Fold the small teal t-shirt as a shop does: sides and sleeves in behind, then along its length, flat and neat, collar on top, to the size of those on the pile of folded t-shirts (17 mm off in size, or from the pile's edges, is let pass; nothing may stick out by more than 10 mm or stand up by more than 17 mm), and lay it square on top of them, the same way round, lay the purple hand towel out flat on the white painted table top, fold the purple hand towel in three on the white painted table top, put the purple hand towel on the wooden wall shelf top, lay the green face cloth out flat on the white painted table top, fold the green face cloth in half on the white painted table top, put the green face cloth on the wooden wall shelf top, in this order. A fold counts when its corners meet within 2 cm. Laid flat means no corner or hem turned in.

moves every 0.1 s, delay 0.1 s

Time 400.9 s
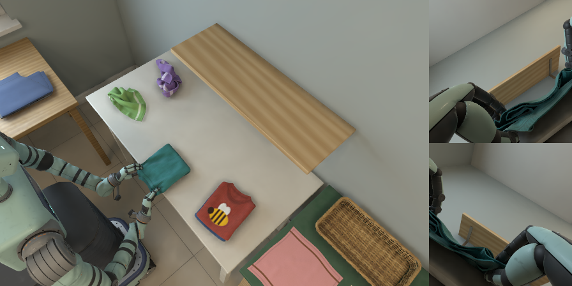C559 R433817372552510585508401507004t513526605i514542605m506543608e398796273 L411817398591520536484598487016t513479605i518449606m503453606e307794398

Lt500493499i500507499m500506499
L500498500t500493499i500508499m500506499
Lt500493499i500507498m500506499
Lt500494500i500506498
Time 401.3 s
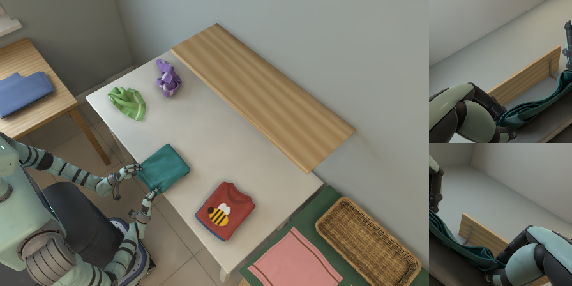C559 R433817372552510585508401507004t513526605i514542605m506543608e398796273 L411817398591520536484598487005t513474605i518456606m503457606e307794398

Lt500495499i499503499m501504498
Lt501488497i499507498m501506497
Lt502481493i498512495m502509495
Lt502480493i498513494
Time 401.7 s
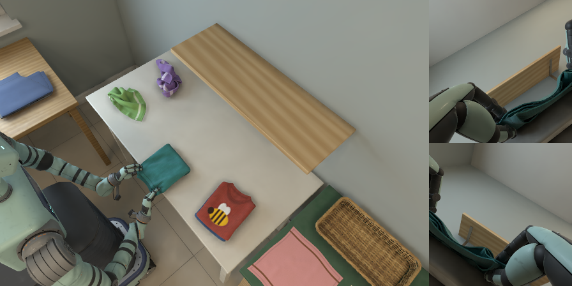C559 R433817372552510585508401507004t513526605i514542605m506543608e398796273 L411817398591520536484598487003t513473605i518458605m503458607e307794398

Lm501510495
hold
hold
Li496511495
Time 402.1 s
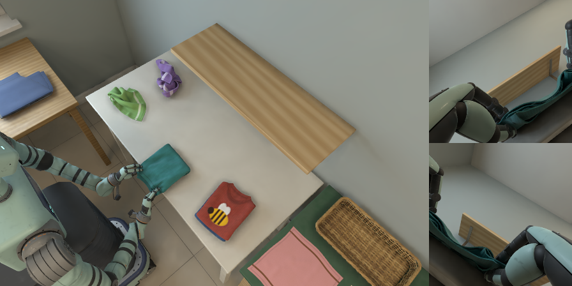C559 R433817372552510585508401507004t513526605i514542605m506543608e398796273 L411817398591520536484598487002t513473605i521459605m502458607e307794398

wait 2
Lt501479493i495512495
hold
Re507499500
Re516497500 Li498513494
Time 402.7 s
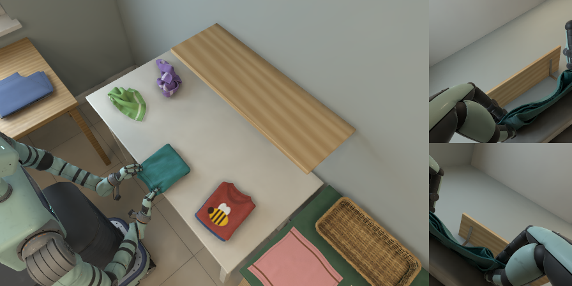C559 R433817372552510585507401507004t513526605i514542605m506543608e399796273 L411817398591520536484598487002t512473605i518459605m502458607e307794398

Re520495500 Li498513494
R500498500e520494501
R500495500498500502500e514495497 L499496499500499500500
R500492500497501504500e505497491 L499492499499499501500
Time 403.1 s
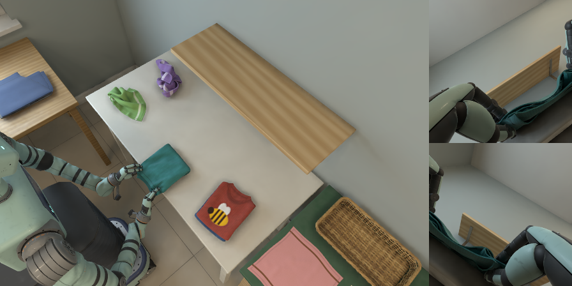C559 R433816372552511585509401508004t513526605i514541605m506542608e407794272 L411816398591520537484598487002t513473605i519459605m502458607e307794398

R500487500495501505500 L500487500499499501500
R501482501494501507500 L501483501499499502500
R502481502493501509500 L502481502496499504500
R503480502492501509500 L503481503494499506500e492496509
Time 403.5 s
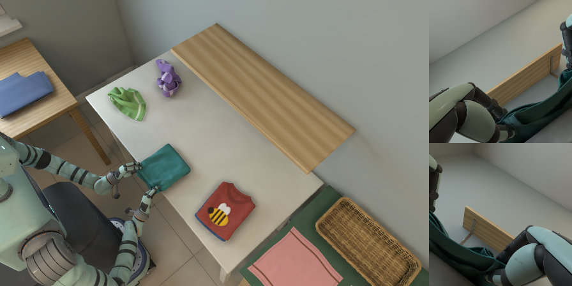C559 R434811373552525582520403517004t513525605i514541605m505542608e407793266 L412810399589526537480596482002t513473605i519459605m503459607e303793400

R504480504492500509500 L504481505493499508500
R506481505493500509500 L506480505493500509500
R508480506493500509500 L507480506492500509500
R508480506492500510500e487504500 L507480506492500509500
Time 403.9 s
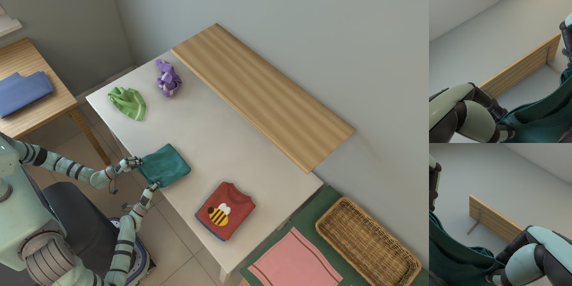C559 R437803375547542578533410528004t512525605i514541605m505542607e403793262 L415803401584542534467590471002t513473605i519459605m503459606e301792403

R507479506492500510500e494502503 L507479506492500509500t502478492
R507478505493500509500e506499505 L507478507492500509500
R507477506493500509500 L507478507493500509500
R508477507492500510500 L508478507493500510500
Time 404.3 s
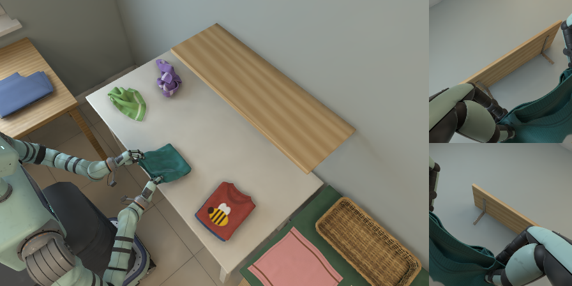C559 R440794378540557572545419538004t512525605i514541605m505542607e406793264 L418795404578557528455580461001t513473606i519459605m503460606e302791405

R508478507492500510500 L508477506492500510500
R507478506492500510500 L508476506492500509500
R506476505491500510500e535485515 L506476506492500509500e520493514
R505475505491500510500 L505475504492500510500e522492513
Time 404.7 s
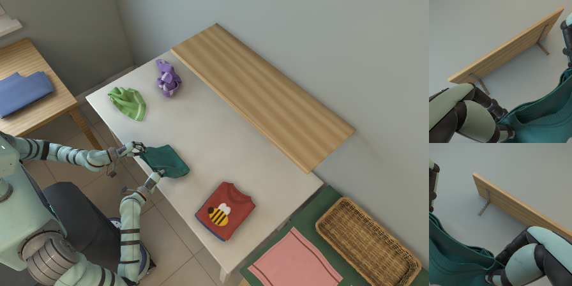C559 R444785381530571564557433548004t512525605i515540605m505542607e422787269 L421785407569570520444568452001t513473606i519459605m503460606e309789410

R504475504492500509500 L504474503492500510500e523493508
R503474502492500509500 L503474502492500509500e524494505
R502473501492500509500 L502474501492500509500e525495503
R501472501492500509500 L501473501492500509500e528494500
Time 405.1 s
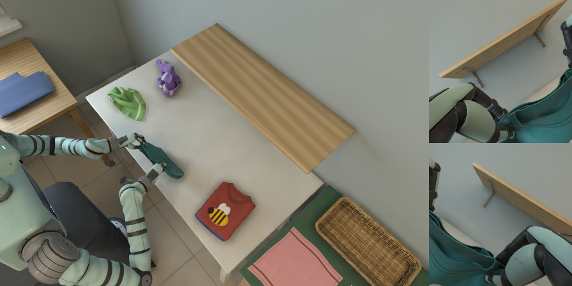C559 R445775382519582555565448555004t512525605i515540605m505541607e435778277 L423775408558581511436553445001t513473606i519459605m503460606e320786413

R501470502493500509500 L501471501492500509500e531493497
R501470502493500509500e519479523 L501470501493500509500e534492495
R501470501493501508500e502497530 L501471500493500509500e535491494
R501472500493500508500e495504534 L500472500493500508500e535489493
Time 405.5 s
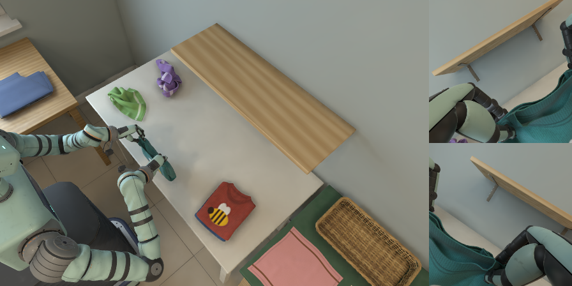C559 R445763382508589545571463560004t512525605i515540605m505541607e442772287 L423763408546589500429537440001t513473606i519459605m503460606e334783411

R500477500494500507500e498498527 L499477500495500507500e528489496
R499482501496500504500e502494520 L499483500497500505500e520488501
R499489500498500502500e501496511 L499489500e511492502
L499495500499499501500e504497501
